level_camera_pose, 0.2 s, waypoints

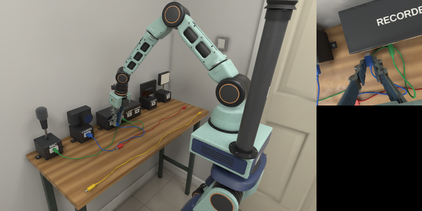R -201 558 992, -18 97 16, 63 -1 78, 20. Base. Camera 622, 2 42 91, 100 -4 0
R450639498482597516563499578020 B500500500

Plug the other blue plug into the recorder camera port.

R449639499482597516563498578000
